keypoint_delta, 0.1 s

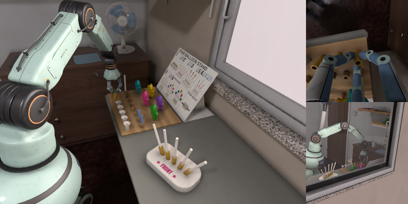R -226 608 1025, 0 100 0, 34 0 94, 12, tips 0 -13 146, 13 7 146, -12 7 146. Base. Camera 652, 2 56 83, 100 -3 0

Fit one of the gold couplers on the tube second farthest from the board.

R502478498504499512496499490t500506497i494497497m507496496 B500500500
